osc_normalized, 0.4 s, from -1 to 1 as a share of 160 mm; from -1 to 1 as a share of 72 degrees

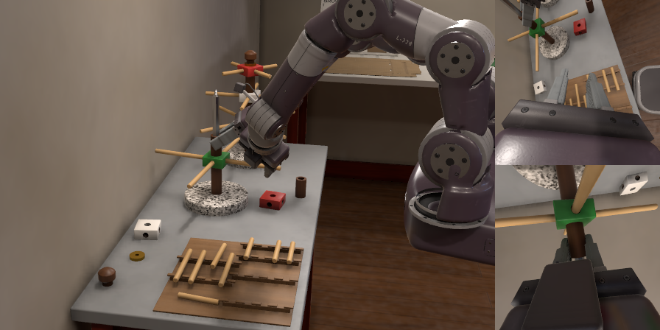R 703 -206 177, 76 33 -56, -40 92 0, 28. L 470 33 240, 30 -64 -70, -87 11 -47, 34. Base. Camera -26 1217 763, 38 -84 -38, -91 -41 1

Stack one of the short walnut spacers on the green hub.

[-0.001, 0.000, -0.004, 0.000, -0.004, -0.003, 0.15, 0.000, 0.000, 0.000, 0.000, 0.000, 0.000, 0.27, 0.000, 0.000, 0.000]
